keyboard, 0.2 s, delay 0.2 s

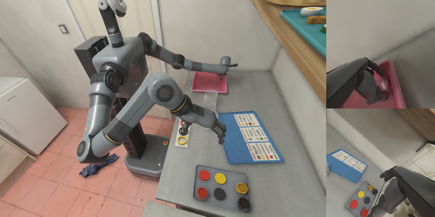R 78 416 304, 1 100 0, 98 -1 -17, 96, tips 17 -13 122, 29 106 123, 6 107 125, -18 107 121. L 407 752 1127, 1 100 1, 2 1 -100, 24, tips 17 -18 124, 26 -75 125, 6 -43 75, -13 -40 66. Base. Camera 780, -9 69 72, 99 13 0

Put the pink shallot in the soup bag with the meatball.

L> x7 thumb 0 -7 0 index -1 7 0
